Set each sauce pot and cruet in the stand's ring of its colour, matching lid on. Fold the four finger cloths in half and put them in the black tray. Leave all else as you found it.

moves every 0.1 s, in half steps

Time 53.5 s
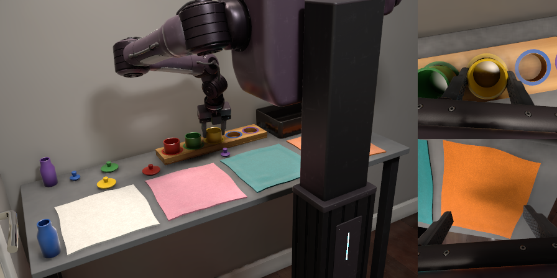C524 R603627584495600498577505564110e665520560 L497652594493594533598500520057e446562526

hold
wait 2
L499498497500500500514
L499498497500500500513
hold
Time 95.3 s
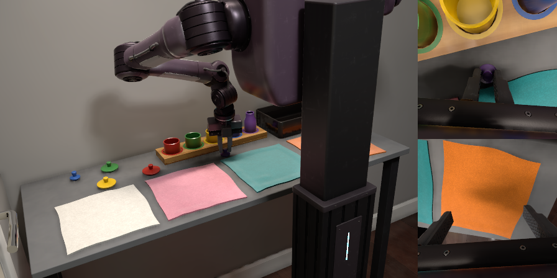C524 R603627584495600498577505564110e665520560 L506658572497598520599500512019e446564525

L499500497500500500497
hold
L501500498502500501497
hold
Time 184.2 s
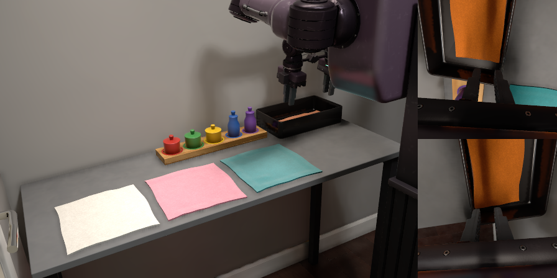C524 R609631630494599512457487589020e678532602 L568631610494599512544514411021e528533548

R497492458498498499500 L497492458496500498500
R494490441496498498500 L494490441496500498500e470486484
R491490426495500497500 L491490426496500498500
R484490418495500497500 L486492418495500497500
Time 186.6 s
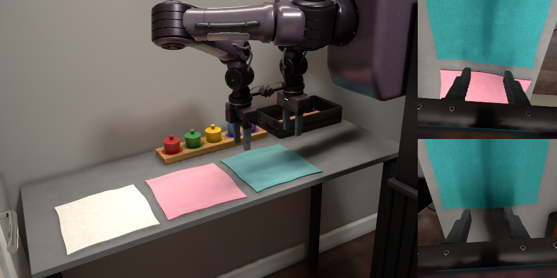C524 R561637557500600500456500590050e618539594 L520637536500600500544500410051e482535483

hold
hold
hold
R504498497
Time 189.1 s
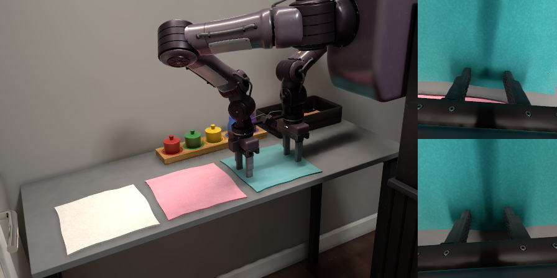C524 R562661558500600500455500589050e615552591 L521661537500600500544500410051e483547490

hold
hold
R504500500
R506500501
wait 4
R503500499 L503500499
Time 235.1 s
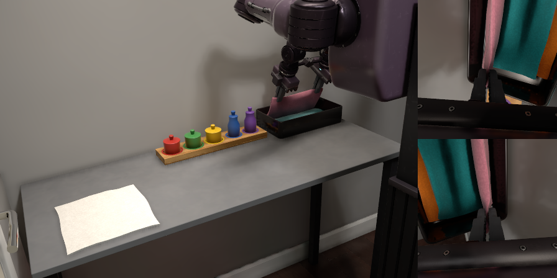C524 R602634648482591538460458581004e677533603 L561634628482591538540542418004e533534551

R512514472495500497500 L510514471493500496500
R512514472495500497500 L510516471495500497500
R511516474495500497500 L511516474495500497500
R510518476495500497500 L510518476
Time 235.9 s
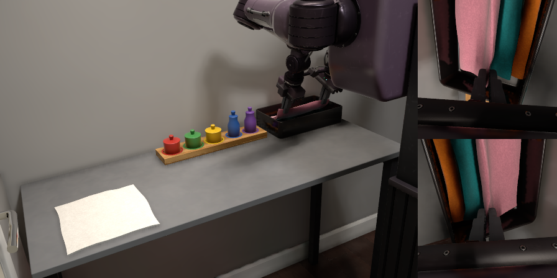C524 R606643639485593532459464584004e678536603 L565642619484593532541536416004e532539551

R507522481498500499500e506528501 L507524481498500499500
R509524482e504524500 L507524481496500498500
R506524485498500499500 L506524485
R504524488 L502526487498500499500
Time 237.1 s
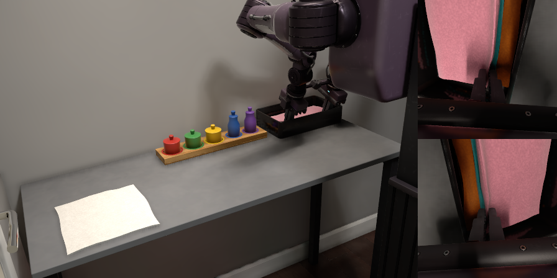C524 R608654634486595530458467585004e678543603 L567653614486595529542533415004e534545551

hold
R499498497500500500514 L499498497500500500515
R499498497500500500513 L499498497500500500513
hold
L499500497
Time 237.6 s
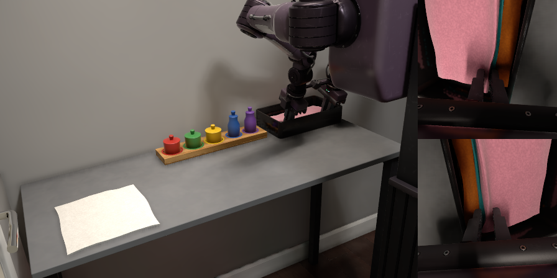C524 R608654634486595530458467585018e678543603 L567653614485595529541533415017e534545551

hold
R499498497500500500497
R502498496500500500491
hold
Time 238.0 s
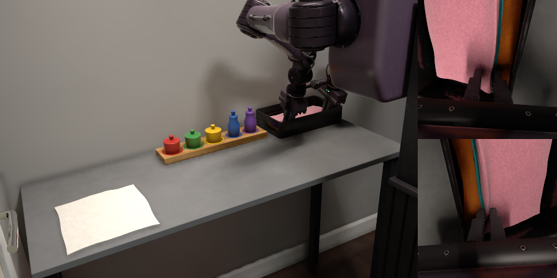C524 R609654634486595529458468585007e678543603 L567654614486595529542532415017e534545551

R499498497500500500510
hold
hold
hold
hold
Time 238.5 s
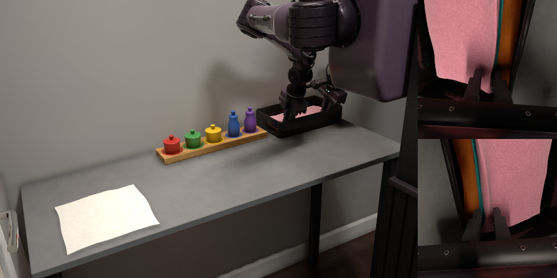C524 R608654634486595529458468585017e678543603 L567654614486595529542532415017e534545551

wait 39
R500494496 L500494496
R501488494 L501488494
R504478493 L502478492
R504470488 L504470488
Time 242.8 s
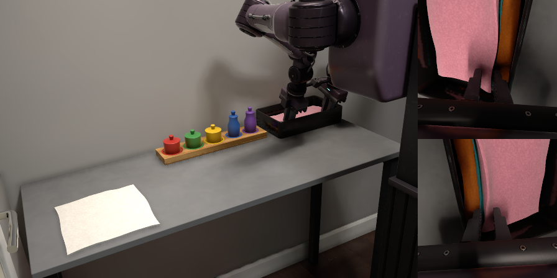C524 R609652634486595529458468585017e680542603 L568652614486595529541532415017e533543551

R505464487 L505464487
R505460487 L505460487
R505458487498500499500e508478497 L503458486498500499500
R503458486495500497500e503478499 L503458486495500497500
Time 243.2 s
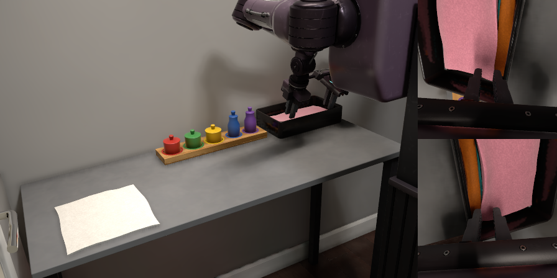C524 R610643631486595529458468585017e683538601 L569643611486595529542532415017e530538550

R501458485493500496500e498478499 L503460486493500496500
R501460485491500495500 L500462487491500495500
R500462487491500495500 L501464485489500495500
R499466488491500495500 L499466488491500495500
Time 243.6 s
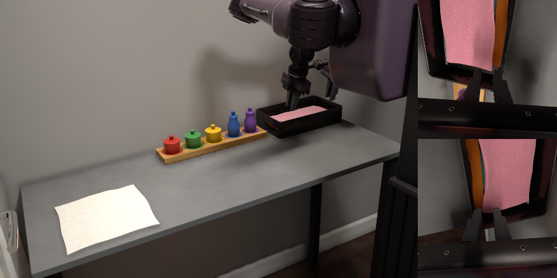C524 R610634629489597523458475587017e684534601 L570634609489597522543525413017e528533549

R500478491493500496500 L501478489493500496500
R501486494495500497500 L499486493
L500492496498500499500
hold
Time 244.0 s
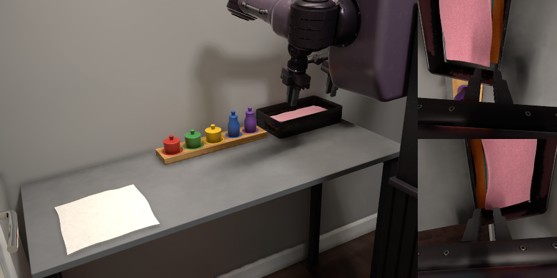C524 R611631628491598519457479588017e683532601 L570631608491598519543521412017e527532548

R499498497
hold
R497498496500500500533 L497498496500500500533
R494496490 L493496492
R490492479500502500500 L486494484498502499500e489492495
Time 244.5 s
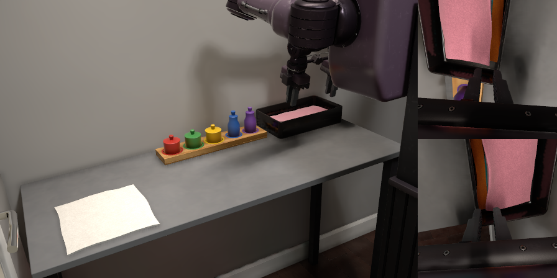C524 R610631627491598518457479588024e683532601 L569631607491598518543521412017e527531548

R482488464498504499500 L475490469496506498500e475488487
R472484450495508497500 L465486459495508497500e458484476
R465482437493510496500 L453482451495508497500e448480466
R459482432495510497500 L445482449495510497500
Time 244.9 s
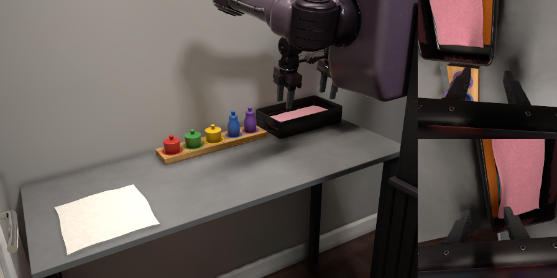C524 R605628617493599516462483591050e677531603 L562628599493599516538517409050e518527543

R454482432495510497500 L442482450493512496500
R451484434493510496500 L440486451492512498500
R444490442493512496500e421496509 L435490455494512499500
R436494449495512497500e414494505 L433494459495512497500
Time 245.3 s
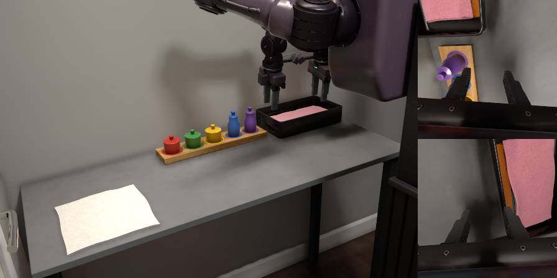C524 R594625603497599512469488594050e664530605 L548625589496599511530512405050e505524532

R429496455494512499500e409486498 L432496463495512497500
R428498456494514499500e412486493 L429500463494512499500
R429498459496514500500e414490487 L431500469494514499500
R431500460496512500500e417486482 L429500472494514499500
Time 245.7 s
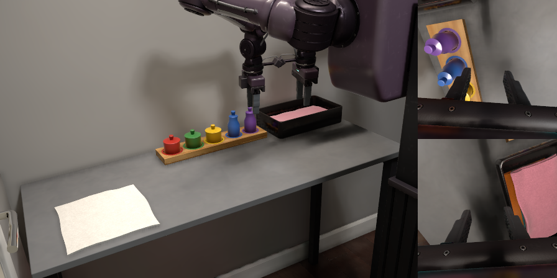C524 R575625593499600507480493598050e644527604 L531625581499600507519507402050e497523521

R430500462496512500500e419494479 L428500479496514500500
R429500463496514500500 L427500480496514500500
R430500462496514500500 L427500485496512500500
R430502462496514500500 L428502488496512500500
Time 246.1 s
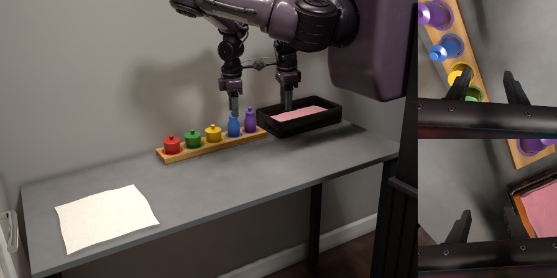C524 R559625584500600504491496599050e628528599 L514626577501600503509503400050e492522513

R430504462496514500500e427502463 L426504491495514502500
R433506464496514500500e428494456 L427504494496514503500e493516492
R438504468497512501500 L436504498497512501500e489528490
R448504474499510502500 L445504499497510501500e493528496
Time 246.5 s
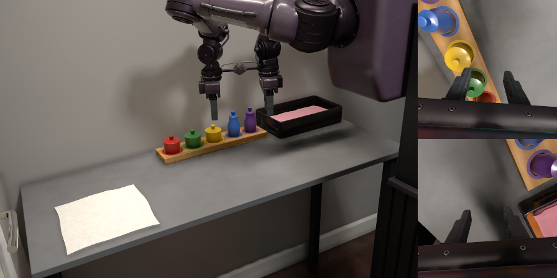C524 R544627577501600501500499600050e612529590 L498627576501600501499501400050e489525509

R465502480499508502500 L462502500e500510504
R481502488 L479500501499504502500e503504508
R494500495499502502500 Le503504508
L501498498
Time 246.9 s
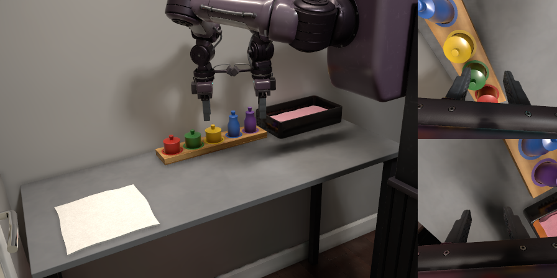C524 R539627575500600500504500600050e608530586 L493627577500600500496500400050e489527509

hold
hold
hold
L503498499
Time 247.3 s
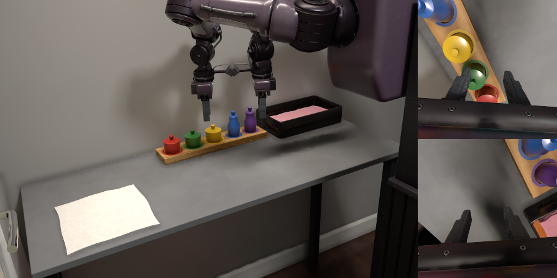C524 R539627575500600500504500600050e608530586 L493628577500600500496500400050e489527509

R506498501 L506498501
L508498502
R506498501
hold
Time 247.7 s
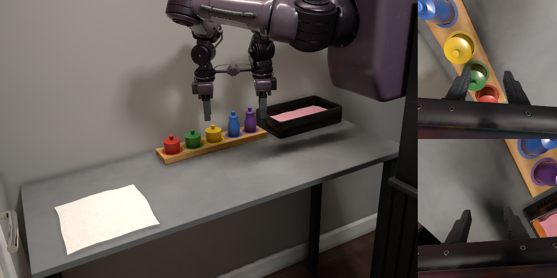C524 R540627575500600500504500600050e608530587 L494628577500600500496500400050e489527509

hold
hold
B501503503
B503511511
B506520520
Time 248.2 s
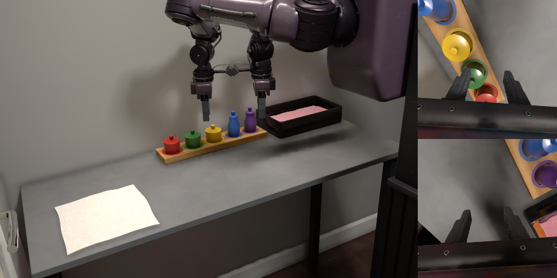C524 R539627575500600500503500600050e605530586 L493627576500600500497500400050e487527507

L496500495501500498500 B509529528
B510536535
B512543542
B513548547
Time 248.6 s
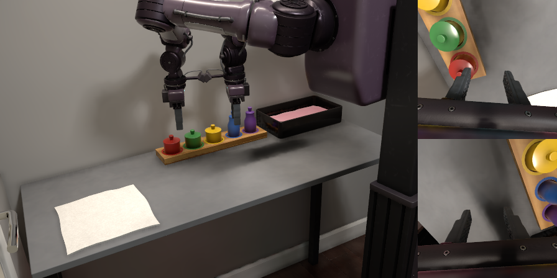C524 R513627562500600500492500600050e579530581 L467628558500600500508500400050e470527490

B514552551
R504498497 B514554553
B514555554
B514555553
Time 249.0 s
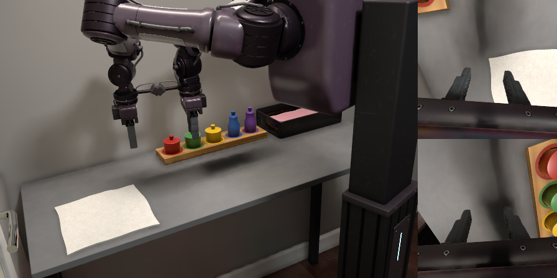C524 R478627538500600500476500597050e541530568 L434628527500600500524500403050e448527460

B514552551
B513548547
B511543543
B510537537
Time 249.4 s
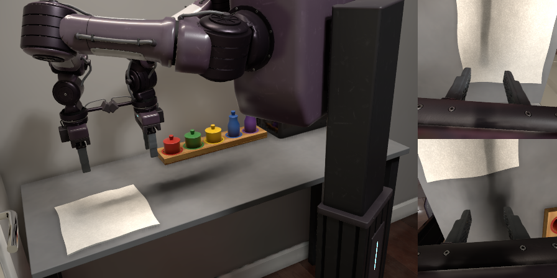C524 R451627512500600500462500592050e508530551 L408628494500600500538500408050e432527431

B508529529
B506521521
B504513512
hold
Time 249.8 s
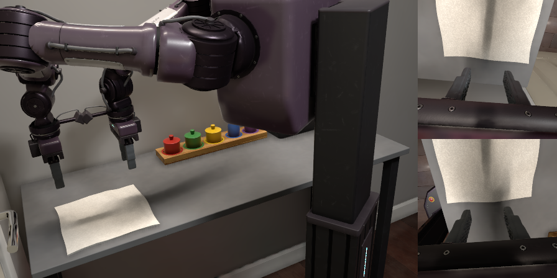C524 R440627498500600501455500589050e494530542 L398627477500600500544500410050e427527416

hold
hold
hold
hold
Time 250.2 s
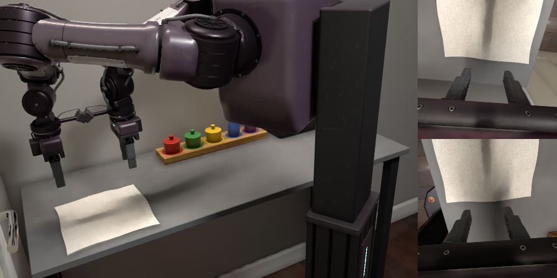C524 R440627499500600500456500590050e494530542 L399627479500600500544500410050e427527416

hold
hold
hold
hold
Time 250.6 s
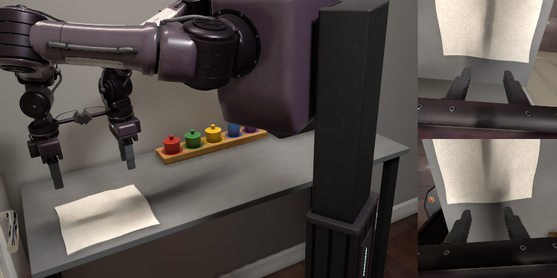C524 R440627498500600500455500589050e494530542 L398628478500600500544500410050e427527416

hold
R503504499 L503504499
R503512499 L503512499
R504522502 L503522499
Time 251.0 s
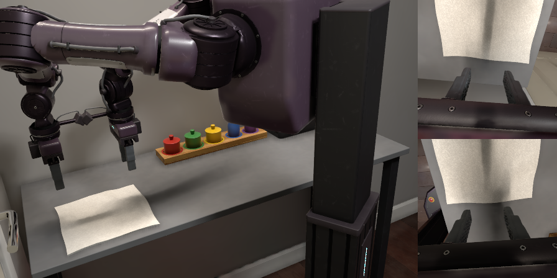C524 R440629498500600500455500590050e494531541 L398629478500600500544500410050e426527416

R504532502 L504530500
R504542502 L504540500
R504546502 L504546500500498500500
R505548503500498500500 L504548500
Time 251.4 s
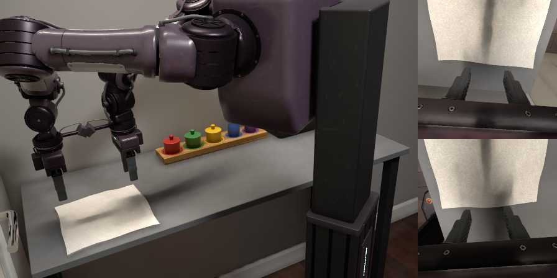C524 R440638499500600500455500590050e493537540 L399638478501600500545500411050e426532418

R506548501 L504546500
R505548503 L504546500
R504546500 L506548501
R504548502499500502500 L504548500
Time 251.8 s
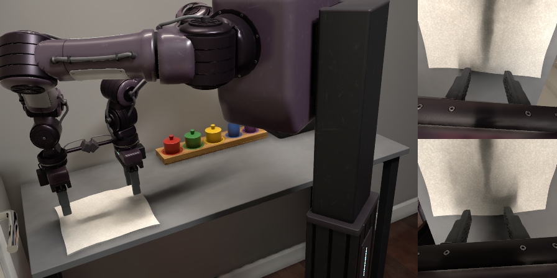C524 R440649499501600500455500589050e492544538 L399649478501600500545500411050e425538421

R504546502499498502500 L504546500499498502500
R504542502 L504540502e501522525
R504536502 L504534500
R504524502e502528492 L504524500
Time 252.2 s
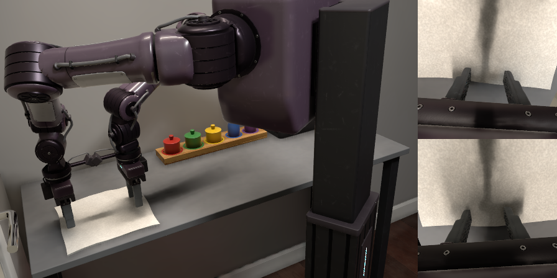C524 R440659499500600500454500589050e492550536 L399659478500600499546499411050e425543425

R504514500 L504514500
hold
hold
hold
R502498501
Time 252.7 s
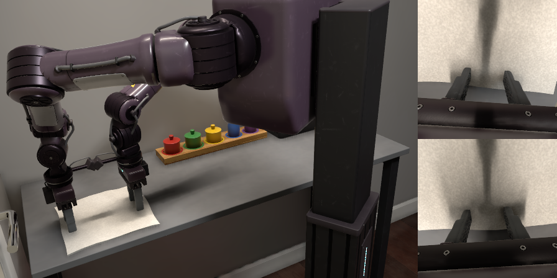C524 R440661499500600500454500589050e493552536 L399661478500600500546500411050e425544425

L502498501
R504502500 L502500501
R504504500 L503502499
R504506502
R504506502 L503500499
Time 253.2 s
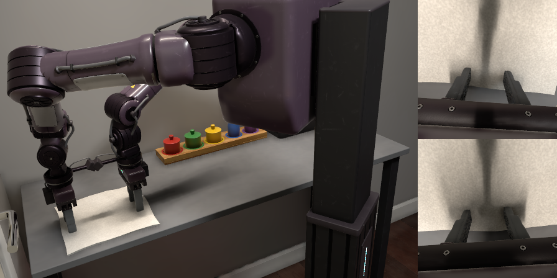C524 R440661499500600500454500589050e493553536 L399661478500600500546500411050e425544426

R504506502
L502502501
hold
L503502499
hold
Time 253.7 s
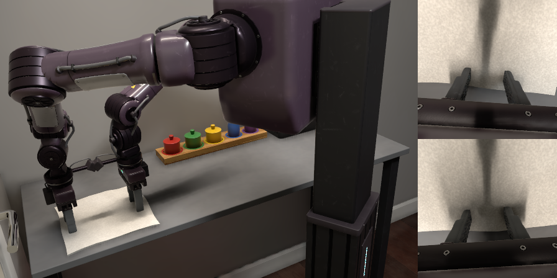C524 R440661499500600500454500589050e493553536 L399661478500600500546500411050e425545426

hold
R504506502500500500495 L503502499500500500495
hold
R504504502
hold
R504504502500500500504 L503500499500500500495
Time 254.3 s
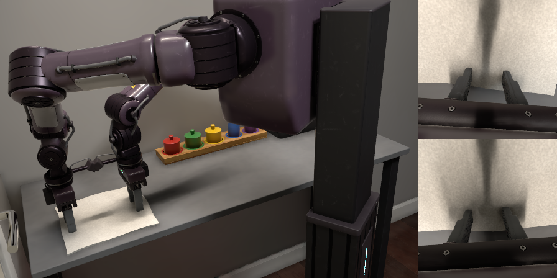C524 R440661499500600500454500589044e493553536 L399661478500600500546500411042e425545426

R504504500500500500504
R504504500500500500504 L503502499500500500495
R504504500500500500504
R504504502500500500504 L503502499500500500495
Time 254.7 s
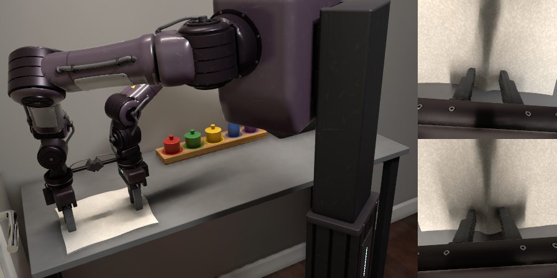C524 R440661499500600500453500589033e493553536 L399661478500600500546500411033e425545425

R504506502500500500504
R504504502500500500504 L503500499500498500495
R504504502500500500504
R504506502500502500504 L502502501500500500495
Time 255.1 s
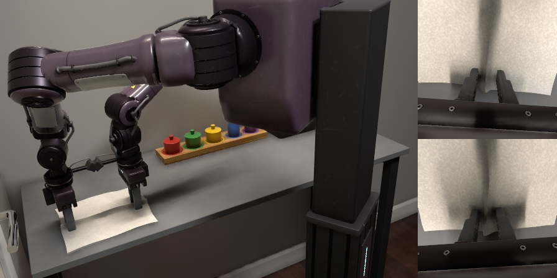C524 R440661499500600500453500588025e493553536 L399661478500600500547500411028e425545425

R504506502500502500504
R504504500500500500504 L503502499500500500495
R504504500500500500504
R504506502500500500504 L503502499500500500495
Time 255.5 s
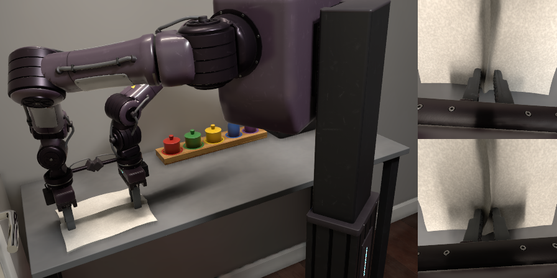C524 R440661499499600500454500589015e493553536 L399661478500600500546500411019e425545425

R504506502500500500504
R504504502500500500504 L503502499500500500495
R504504500500500500504
R504504502500500500504 L503502499498500499497
